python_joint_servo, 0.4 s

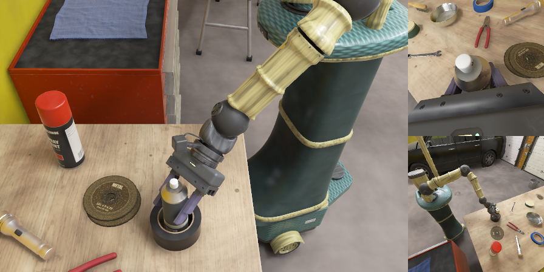R joints -70 70 -39 95 -13 -25 -124, 577 447 95, 68 36 -63, 47 -88 0, 52. Torso joints 849. Camera 652 863 749, -23 -65 -72, -95 31 2
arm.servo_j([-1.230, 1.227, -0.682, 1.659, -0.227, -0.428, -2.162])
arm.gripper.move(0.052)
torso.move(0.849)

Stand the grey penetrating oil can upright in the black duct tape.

arm.servo_j([-1.232, 1.229, -0.683, 1.662, -0.224, -0.432, -2.163])
arm.gripper.move(0.074)
